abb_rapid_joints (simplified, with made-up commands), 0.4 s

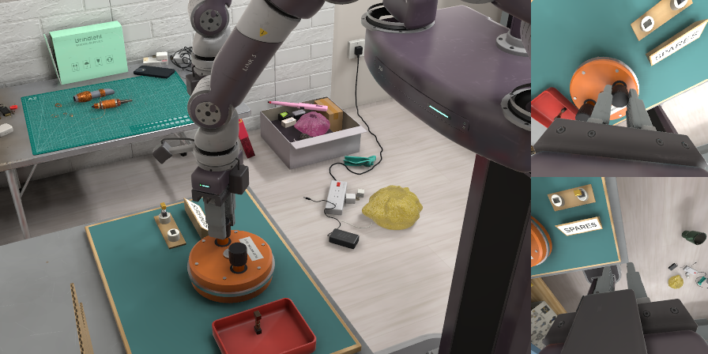R joints 12 29 31 105 0 15 -13, 391 -262 152, -1 0 -100, 1 -100 0, 26. L joints -31 53 28 66 0 33 168, 459 -54 96, 0 0 -100, -69 -72 0, 27. Torso joints 818. Base. Camera 717 758 755, -32 -77 -56, -92 39 -1
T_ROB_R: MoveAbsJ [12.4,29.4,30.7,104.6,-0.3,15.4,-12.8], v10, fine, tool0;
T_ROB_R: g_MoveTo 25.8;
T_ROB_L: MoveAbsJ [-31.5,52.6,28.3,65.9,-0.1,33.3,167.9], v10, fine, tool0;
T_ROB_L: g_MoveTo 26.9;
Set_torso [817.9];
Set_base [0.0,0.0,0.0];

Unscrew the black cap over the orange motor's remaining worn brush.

T_ROB_R: MoveAbsJ [12.4,29.5,30.7,104.5,-0.3,15.5,-12.9], v10, fine, tool0;
T_ROB_L: MoveAbsJ [-31.5,52.8,28.2,65.6,-0.1,33.5,167.9], v10, fine, tool0;
T_ROB_L: g_MoveTo 41.9;
